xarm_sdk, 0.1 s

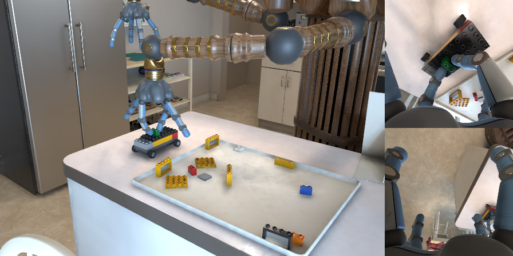R 752 -351 1233, 0 0 -100, 0 100 0, 195, tips 0 -110 179, 109 0 179, 0 109 179, -109 0 179. L 813 152 995, 2 1 -100, -87 -49 -2, 23, tips 0 21 179, 145 0 159, 0 -21 179, -146 0 158. Base. Camera 1128 1309 1439, -35 -87 -35, -93 37 1
right.set_servo_cartesian([751.6, -351.1, 1232.6, -180.0, -0.1, 180.0])
right.set_gripper_position(850)
right.move_thumb(0.0, -109.6, 178.9)
right.move_index(109.4, 0.0, 179.0)
right.move_middle(0.0, 109.4, 179.0)
right.move_ring(-109.4, 0.0, 179.0)
left.set_servo_cartesian([812.8, 152.3, 995.2, -178.8, 0.0, -60.4])
left.set_gripper_position(98)
left.move_thumb(0.0, 20.8, 179.0)
left.move_index(144.6, 0.0, 158.6)
left.move_middle(0.4, -21.3, 178.7)
left.move_ring(-146.1, 0.0, 157.5)
base.move(0.0, 0.0, 0.0)

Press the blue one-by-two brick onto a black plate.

right.set_servo_cartesian([751.8, -351.2, 1232.4, -180.0, -0.2, 180.0])
left.set_servo_cartesian([812.9, 152.3, 1002.3, -178.8, 0.0, -60.4])
left.set_gripper_position(101)
left.move_thumb(0.0, 20.7, 178.1)
left.move_index(145.6, 0.0, 157.2)
left.move_middle(0.4, -21.5, 178.5)
left.move_ring(-145.6, 0.0, 158.0)
